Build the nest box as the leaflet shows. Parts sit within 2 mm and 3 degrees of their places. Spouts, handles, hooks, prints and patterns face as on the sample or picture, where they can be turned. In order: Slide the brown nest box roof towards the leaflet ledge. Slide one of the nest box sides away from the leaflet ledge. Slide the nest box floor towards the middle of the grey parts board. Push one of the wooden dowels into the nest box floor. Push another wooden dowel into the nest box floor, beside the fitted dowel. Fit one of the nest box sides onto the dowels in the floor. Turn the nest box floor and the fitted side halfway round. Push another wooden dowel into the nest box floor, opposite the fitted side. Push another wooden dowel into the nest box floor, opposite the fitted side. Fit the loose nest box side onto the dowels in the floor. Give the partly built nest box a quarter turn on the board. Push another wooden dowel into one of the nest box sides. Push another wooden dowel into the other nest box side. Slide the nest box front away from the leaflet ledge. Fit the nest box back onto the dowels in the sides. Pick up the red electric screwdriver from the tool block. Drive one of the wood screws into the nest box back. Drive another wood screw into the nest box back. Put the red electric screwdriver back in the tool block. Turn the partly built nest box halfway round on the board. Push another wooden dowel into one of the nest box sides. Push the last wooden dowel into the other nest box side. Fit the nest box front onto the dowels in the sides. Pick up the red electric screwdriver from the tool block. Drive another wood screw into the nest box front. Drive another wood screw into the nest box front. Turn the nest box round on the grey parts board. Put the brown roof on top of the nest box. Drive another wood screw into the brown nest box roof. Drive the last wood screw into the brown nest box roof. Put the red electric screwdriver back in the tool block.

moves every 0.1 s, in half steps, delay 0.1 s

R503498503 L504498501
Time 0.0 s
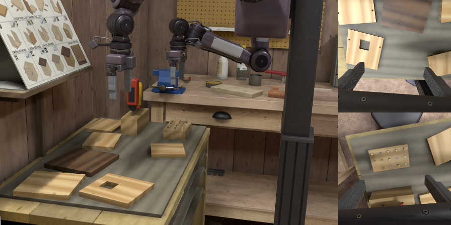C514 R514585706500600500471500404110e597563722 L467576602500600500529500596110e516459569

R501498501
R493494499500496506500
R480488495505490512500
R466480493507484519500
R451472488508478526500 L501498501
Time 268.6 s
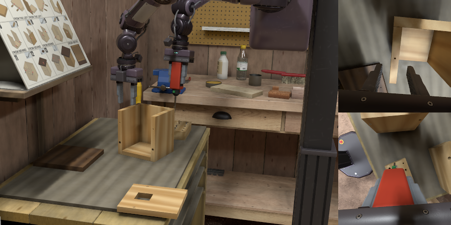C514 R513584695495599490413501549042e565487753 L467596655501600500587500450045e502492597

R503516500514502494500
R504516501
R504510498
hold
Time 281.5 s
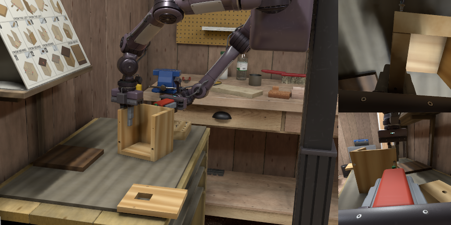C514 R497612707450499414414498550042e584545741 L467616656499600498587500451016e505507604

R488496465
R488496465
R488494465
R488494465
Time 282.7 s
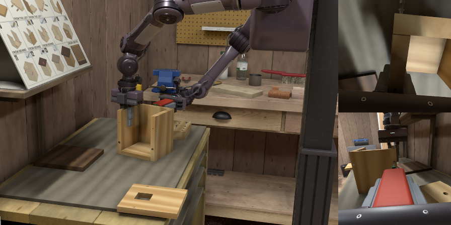C514 R496611705450500414414498550042e583545741 L467617655499600498587500451016e505507604

hold
R488494465
R488494465
hold
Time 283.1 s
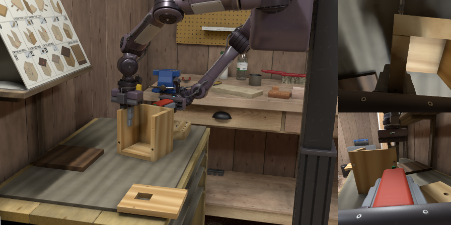C514 R496612705450499414414498550042e583546741 L467617655499600498587500451016e505507604

R488496465
hold
R488496465
hold
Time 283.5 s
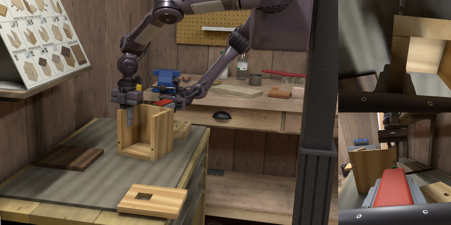C514 R495612705450499414414498550042e583546740 L467617655499600498587500452016e505507604

R488494465
R488494465
hold
R488496465
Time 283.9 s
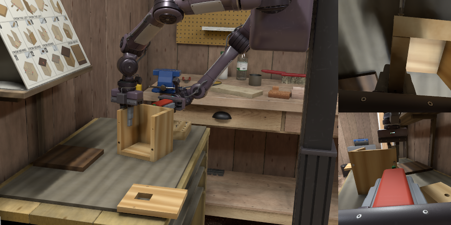C514 R495612704450500414414498550042e583545740 L467617655499600498588500452016e505507604

hold
hold
R490494467
R490494467
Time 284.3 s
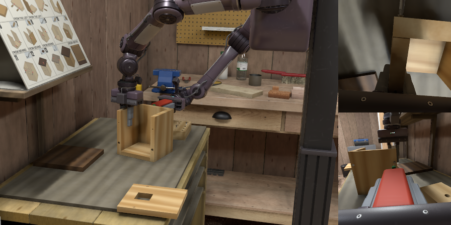C514 R495612704450499414414497550042e582546740 L467617655499600498588500452016e505507604

R490494467
R490496467 L523496526
R490496467
hold
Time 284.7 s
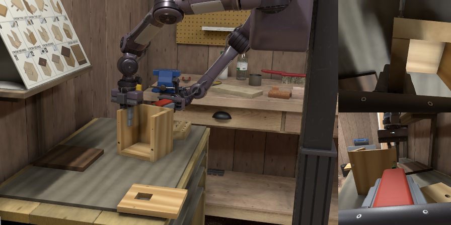C514 R495612704450500414414497550042e582546740 L467617655499600498588500452016e505507605

R488494465
hold
L524496527
R491496465
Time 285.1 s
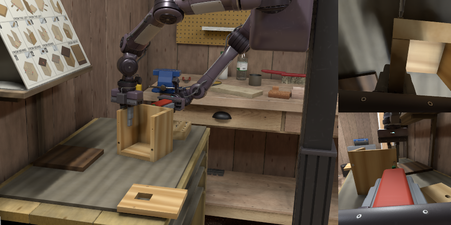C514 R494612704450500414414497550042e582546740 L467617655499600498588500452016e505507605

hold
R490496464
R488494465
hold
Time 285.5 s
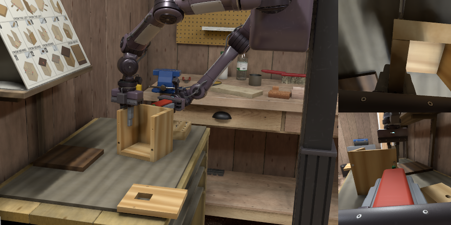C514 R494612703449499414414497551042e582546740 L467617656499600497588500452016e505507605

hold
R490496464 L524496527
hold
hold
